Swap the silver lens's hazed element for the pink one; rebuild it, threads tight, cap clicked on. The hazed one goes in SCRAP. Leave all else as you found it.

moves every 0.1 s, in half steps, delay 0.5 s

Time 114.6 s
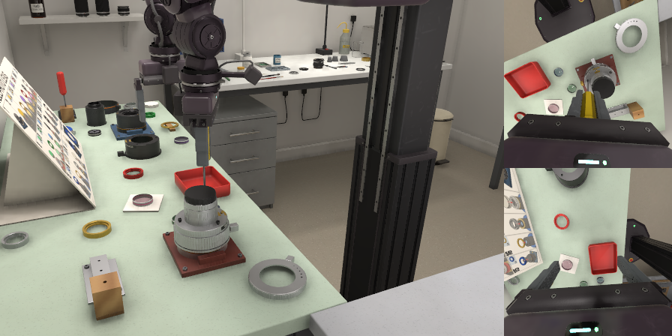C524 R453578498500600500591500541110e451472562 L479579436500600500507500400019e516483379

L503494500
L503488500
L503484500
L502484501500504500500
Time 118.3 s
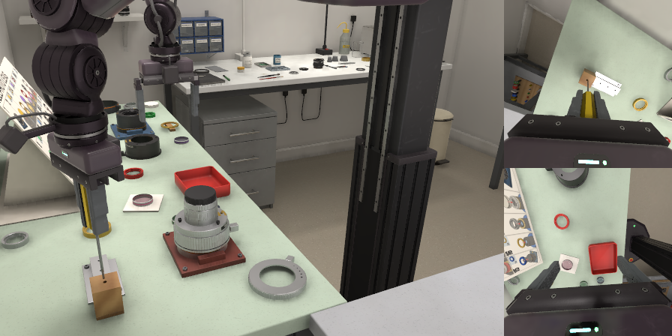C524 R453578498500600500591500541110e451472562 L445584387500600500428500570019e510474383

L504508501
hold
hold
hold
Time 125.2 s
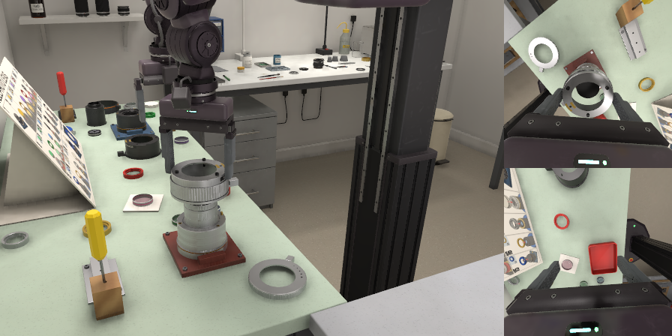C524 R453578498500600500591500541110e451473562 L477580426500600500402500521093e519477375

L503498457
L503498431
L505498412
L506498405e543482471
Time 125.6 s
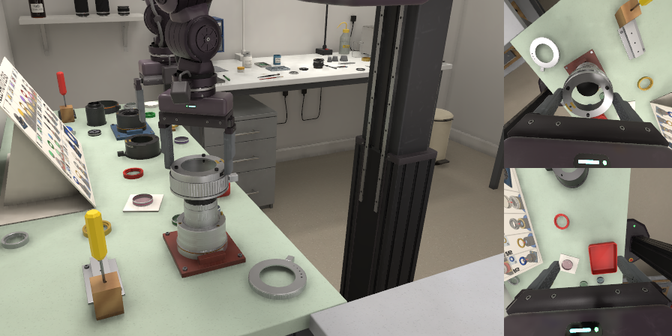C524 R453578498500600500591500541110e451472562 L477579426500600500402500521093e519477375

L506498408
L505500420
L505506432
L504524447
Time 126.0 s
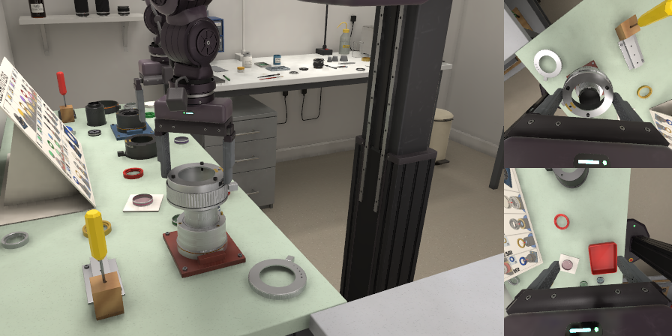C524 R453578498500600500591500541110e451472562 L477579415500600500402500521093e524476371

L503544464
L504562482
L501572496
L502576501
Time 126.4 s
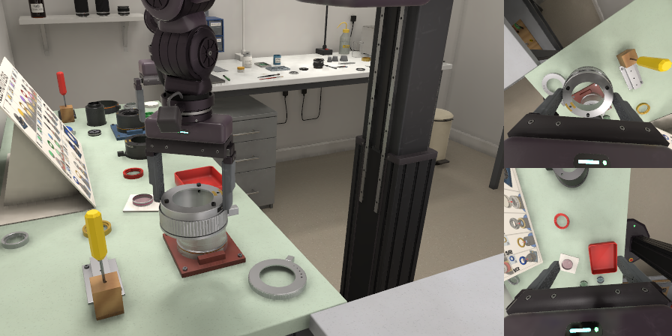C524 R453578498500600500591500541110e451472562 L478579395500600500402500520093e534473365

L502574504e473538522
L503564502
L502548501
L503534502
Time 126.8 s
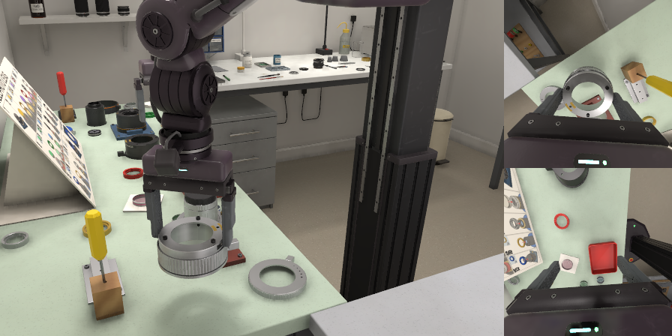C524 R453578498500600500591500541110e451472562 L479591388500600500402500520093e535477364

L502520501
L502508501
hold
hold
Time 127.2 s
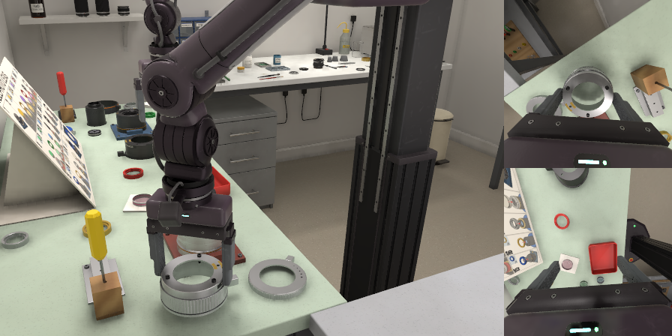C524 R453578498500600500591500541110e451472562 L478607388500600500402500521093e531485368

L503500500500500500516
hold
hold
hold
hold
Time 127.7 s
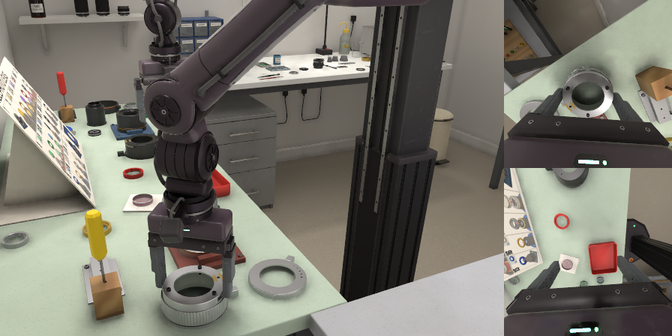C524 R453578498500600500591500541110e451472562 L478611388500600500402500521093e529489370

hold
L502486501
L502466501
L502448501500506500500
L502436501500520500500
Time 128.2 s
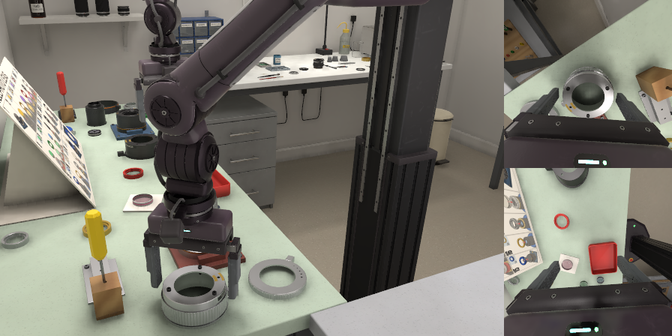C524 R453578498500600500591500541110e451472562 L479611388500600500402500521109e529489370

L502430501500546500500
L502434504500578500500
L501440511500598500463
L501442524500604500500e496464499
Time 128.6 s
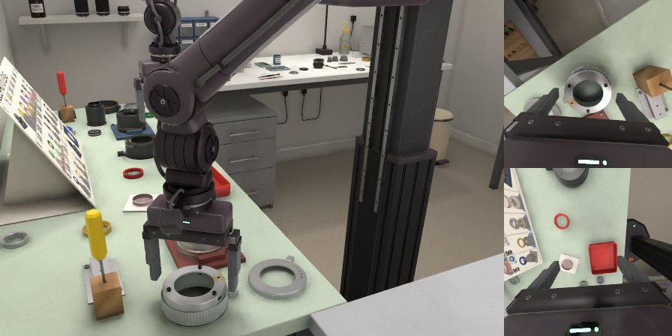C524 R453578498500600500591500541110e451472562 L479606388500600500402500521109e530487369

L502452537500604500500e493476502
L500468551500604500500e477476513
L500482558500604500500e465486518
L499492563500604500500e467502520
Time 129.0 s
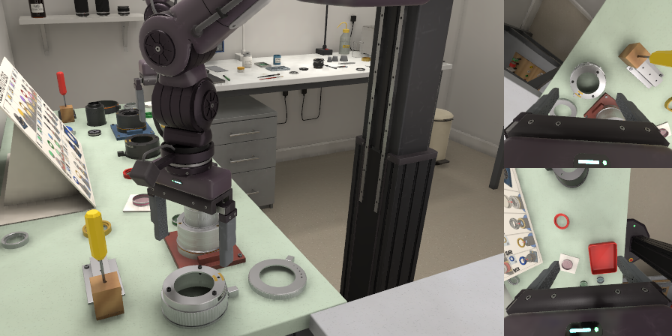C524 R453578498500600500591500541110e451472562 L478592389500600500421500562109e533478366

L501498564500604500500
L499498563500604500500
Re500500497 L499498563500604500500e461502528
L501500564500604500500e461506528
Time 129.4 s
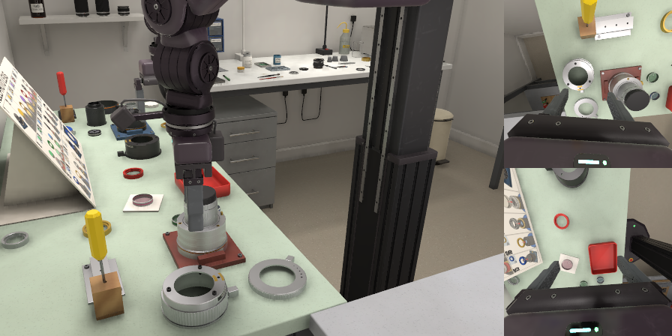C524 R453578498500600500591500541110e451472562 L478583398500600500491500600072e531470366

Re497494495 L501504560500602500500
L502512552500598500500e461502533
Re498496496 L500526538500594500500e472518526
Re498498496 L502544520500596500500e476522524
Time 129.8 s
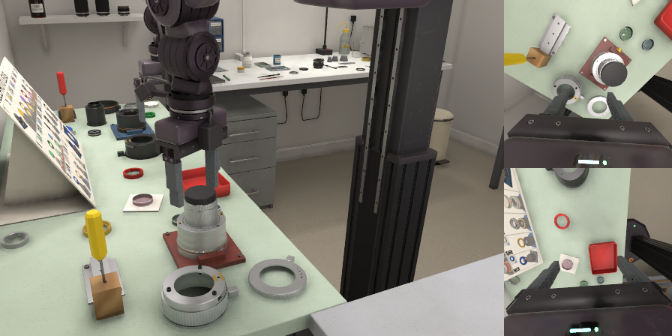C524 R453578498500600500591500541110e451473562 L477582412500600500565500576072e523469371

L503554505502588501500
L503554500502570501500
L503546500500546500500
L503532500500520500500
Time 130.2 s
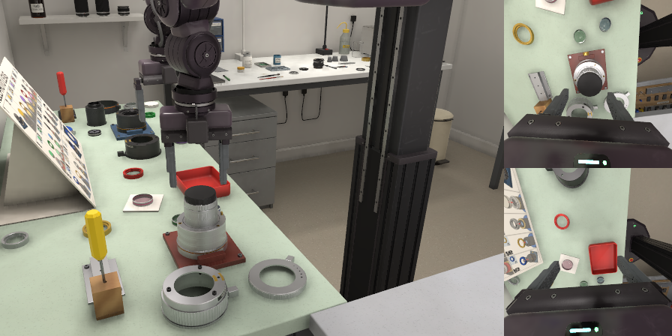C524 R453578498500600500591500541110e451472562 L477585424500600500600500508072e515469378

L503518500
hold
hold
hold
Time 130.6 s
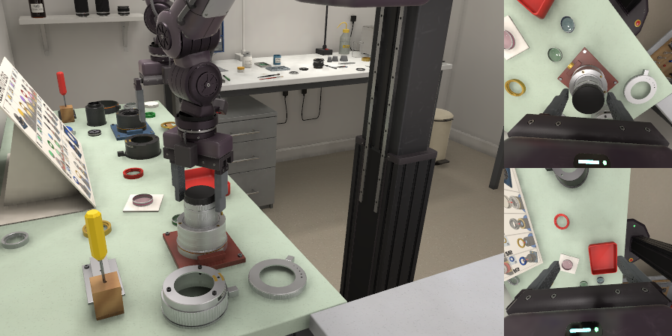C524 R453578498500600500591500541110e451472562 L477596426500600500587500450072e510474383

L503500500
L503500500500500500468
hold
hold
hold
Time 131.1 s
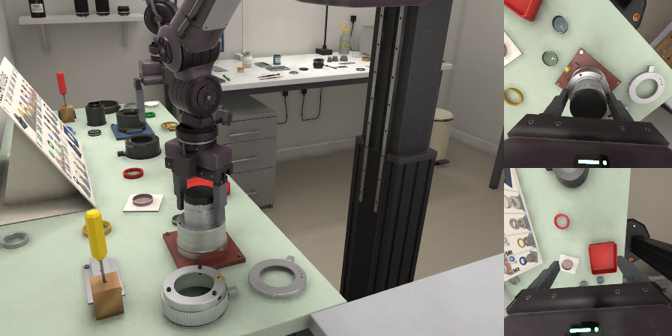C524 R453578498500600500591500541110e451472562 L477600426500600500584500446072e509476385

hold
hold
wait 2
L503498500500492500500
L502498501500452500500
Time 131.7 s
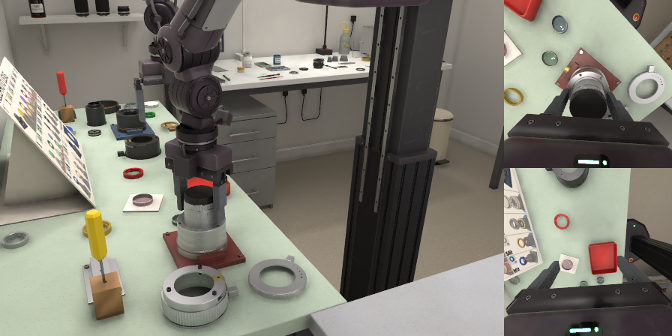C524 R453578498500600500591500541110e451472562 L477600426500600500584500446064e509477385

L502498501500406500500
L502498501500386500500
L502498501500384500500
L502498501500384500500
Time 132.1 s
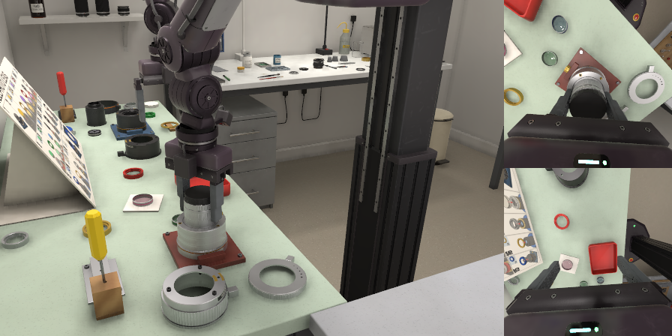C524 R453578498500600500591500541110e451472562 L477600426500600500585500447058e509477385

L502498501500384500500
L502498501500384500500
L500498500500384500500
L500498500500386500500e514526498
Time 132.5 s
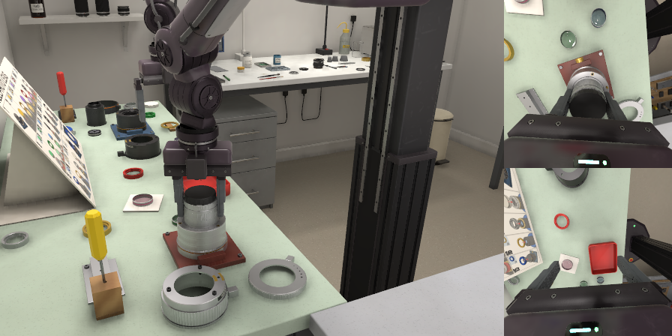C524 R453578498500600500591500541110e451472562 L477600426500600500599500513058e513482382

L500498500500386500500
L500498500500384500500
L500498500500384500500
L500498500500386500500
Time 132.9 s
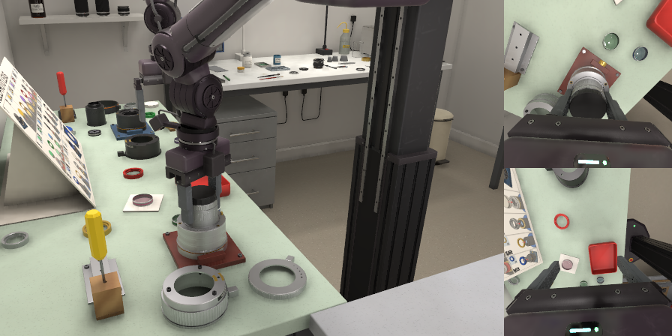C524 R453578498500600500591500541110e451472562 L478600426500600500552500585058e518490379

L500498500500386500500
L501498498500384500500
L501498498500384500500e512520504
L501498498500384500500
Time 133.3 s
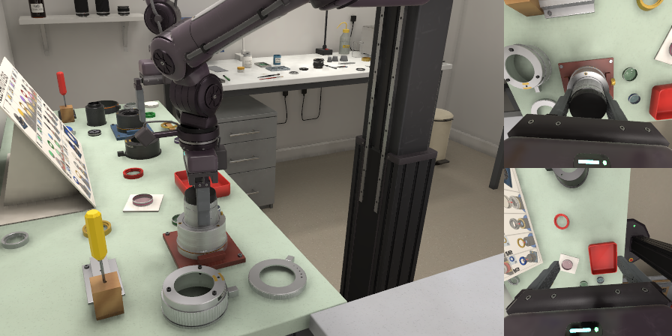C524 R453578498500600500591500541110e451472562 L478600426500600500467500594058e522496378

L501498498500386500500
L501498498500386500500
L501498498500386500500
L501498498500386500500
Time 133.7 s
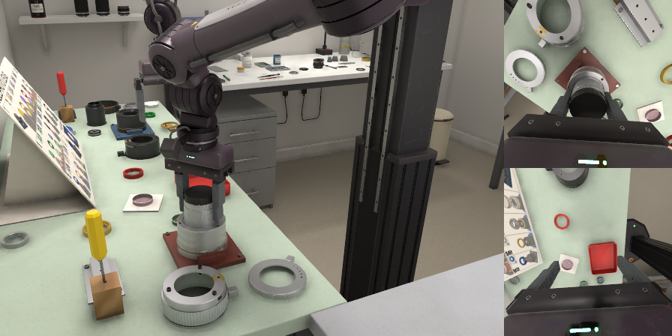C524 R453578498500600500591500541110e451472562 L478600426500600500406500534058e527503378

L501498498500384500500e500504503
L501498498500384500500e496496499
L503498500500386500500e496496499
L503498500500386500500
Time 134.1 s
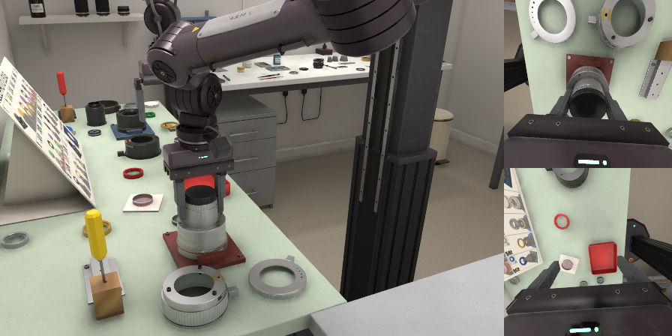C524 R453578498500600500591500541110e451472562 L477600426500600500414500449058e530508379

L503498500500394500500
L503498500500434500500e503508502
L503498500500476500500
hold
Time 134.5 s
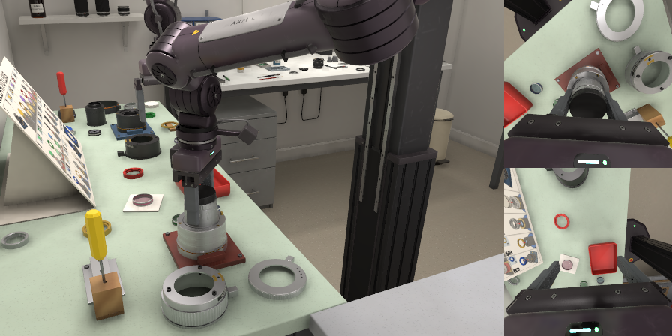C524 R453578498500600500591500541110e451472562 L477600426500600500485500401058e531510380

hold
L503498500500502500510
hold
hold
